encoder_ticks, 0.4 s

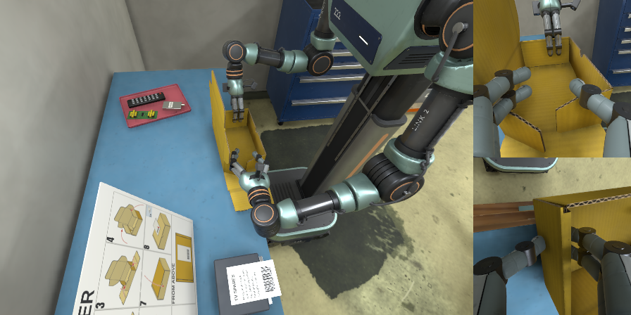R joints -9 -5 111 20 -103 -89, 363 -117 38, -2 42 -91, -3 91 42, 16, tips 0 -15 143, 12 18 146, -12 18 146. L joints -5 13 80 94 -91 -23, 370 99 77, -1 -99 -15, -99 3 -14, 43, tips 0 29 144, 12 -32 147, -12 -31 147. Torso joints 783. Base. Camera 516 517 662, -15 -57 -81, -98 18 6
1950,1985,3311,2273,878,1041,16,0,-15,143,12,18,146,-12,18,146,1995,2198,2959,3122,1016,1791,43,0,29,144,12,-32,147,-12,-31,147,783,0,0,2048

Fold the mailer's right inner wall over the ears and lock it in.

1950,1995,3311,2284,878,1045,1,0,9,131,12,-6,135,-12,-5,136,1996,2197,2949,3118,1016,1781,48,0,33,145,12,-31,147,-12,-32,147,783,0,0,2048
